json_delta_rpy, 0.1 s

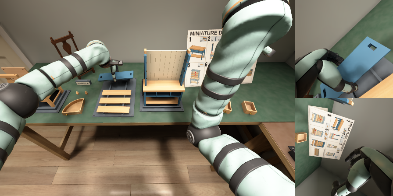R 503 -299 357, 8 -89 -45, 99 12 -7, 37, tips 13 5 94, 13 73 96, 5 36 62. L 718 163 91, -7 -8 -99, -100 -4 8, 51, tips 13 -5 105, 17 -69 105, 4 -69 105. Base. Camera 184 -1 521, 66 -1 -75, -1 -100 0

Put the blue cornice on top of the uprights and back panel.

{"right": {"position": {"x": -0.3, "y": 0.5, "z": -0.1}}, "left": {"position": {"x": -3.6, "y": -2.7, "z": 26.0}, "rotation": {"roll": -3.5, "pitch": 3.7, "yaw": 2.1}, "grip": 0.45}}
